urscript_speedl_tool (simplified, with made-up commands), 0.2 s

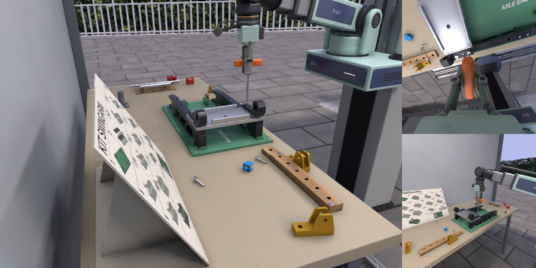R 142 222 953, 2 100 0, -7 0 100, 16. Base. Camera 1237, -1 43 91, 100 3 0

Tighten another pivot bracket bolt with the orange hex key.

speedl(in_tool([0.001, -0.007, 0.002, -0.06, 0.01, -1.99]), a=5)
rq_move(255)
set_base([0.000, 0.000, 0.00])
